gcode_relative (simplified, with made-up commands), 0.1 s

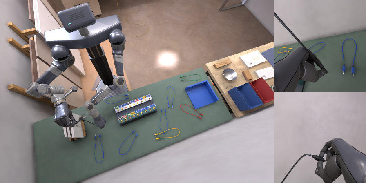R 656 -181 1427, 81 17 -56, 56 5 83, 1, tips 16 35 106, 20 56 106, 6 45 63, -10 43 56, -22 42 51. L 636 -146 1010, 19 -19 -96, -89 -45 -9, 0, tips 15 -38 124, 16 -56 125, 6 -44 68, -10 -40 60, -21 -40 55. Base. Camera 826 109 2131, -32 13 -94, 35 94 1

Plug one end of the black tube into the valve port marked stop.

T1 G91 G1 X0.4 Y3.9 Z2.0 A0.0 B0.0 C0.0 S0.4
T2 G91 G1 X-0.6 Y3.9 Z4.0
T2 M100 (thumb) -0.1 1.6 0.2
T2 M100 (index) 0.0 -1.6 0.9
T2 M100 (ring) 0.0 -1.0 -1.4
